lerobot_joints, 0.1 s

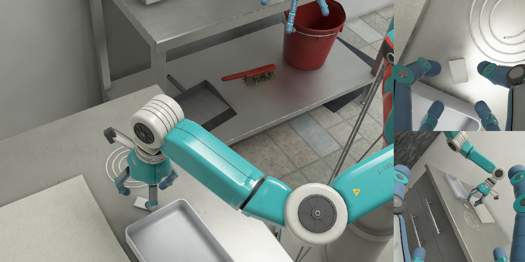R joints 21 43 -15 121 118 -58 37, 358 -110 200, -3 100 -7, 100 3 2, 126, tips 0 -73 123, 72 0 123, 0 72 123, -72 0 123. L joints 53 52 -31 74 -115 95 -38, 570 397 63, 15 -4 -99, 51 -85 11, 57, tips 0 35 124, 35 0 123, 0 -35 123, -35 0 123. Torso joints 478. Camera 360 944 887, 13 -65 -75, -97 -25 4
{"right_j1.pos": 20.7, "right_j2.pos": 42.6, "right_j3.pos": -14.7, "right_j4.pos": 121.0, "right_j5.pos": 118.3, "right_j6.pos": -57.6, "right_j7.pos": 36.5, "right_grip.pos": 100, "right_thumb_x.pos": 0.0, "right_thumb_y.pos": -72.5, "right_thumb_z.pos": 123.2, "right_index_x.pos": 72.4, "right_index_y.pos": 0.0, "right_index_z.pos": 123.3, "right_middle_x.pos": 0.0, "right_middle_y.pos": 72.4, "right_middle_z.pos": 123.3, "right_ring_x.pos": -72.4, "right_ring_y.pos": 0.0, "right_ring_z.pos": 123.3, "left_j1.pos": 52.6, "left_j2.pos": 51.8, "left_j3.pos": -31.4, "left_j4.pos": 73.9, "left_j5.pos": -115.4, "left_j6.pos": 95.0, "left_j7.pos": -38.4, "left_grip.pos": 45, "left_thumb_x.pos": 0.0, "left_thumb_y.pos": 35.0, "left_thumb_z.pos": 123.5, "left_index_x.pos": 35.3, "left_index_y.pos": 0.0, "left_index_z.pos": 122.9, "left_middle_x.pos": 0.0, "left_middle_y.pos": -35.3, "left_middle_z.pos": 122.9, "left_ring_x.pos": -35.3, "left_ring_y.pos": 0.0, "left_ring_z.pos": 122.9, "t1.pos": 478.1}

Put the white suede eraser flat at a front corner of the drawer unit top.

{"right_j1.pos": 20.7, "right_j2.pos": 42.7, "right_j3.pos": -14.7, "right_j4.pos": 121.0, "right_j5.pos": 118.3, "right_j6.pos": -57.6, "right_j7.pos": 36.6, "right_grip.pos": 100, "right_thumb_x.pos": 0.0, "right_thumb_y.pos": -72.5, "right_thumb_z.pos": 123.2, "right_index_x.pos": 72.3, "right_index_y.pos": 0.0, "right_index_z.pos": 123.3, "right_middle_x.pos": 0.0, "right_middle_y.pos": 72.3, "right_middle_z.pos": 123.3, "right_ring_x.pos": -72.3, "right_ring_y.pos": 0.0, "right_ring_z.pos": 123.3, "left_j1.pos": 53.3, "left_j2.pos": 49.0, "left_j3.pos": -33.3, "left_j4.pos": 68.4, "left_j5.pos": -117.0, "left_j6.pos": 91.6, "left_j7.pos": -41.1, "left_grip.pos": 45, "left_thumb_x.pos": 0.0, "left_thumb_y.pos": 35.2, "left_thumb_z.pos": 123.6, "left_index_x.pos": 35.6, "left_index_y.pos": 0.0, "left_index_z.pos": 123.0, "left_middle_x.pos": 0.0, "left_middle_y.pos": -35.6, "left_middle_z.pos": 123.0, "left_ring_x.pos": -35.6, "left_ring_y.pos": 0.0, "left_ring_z.pos": 123.0, "t1.pos": 478.1}
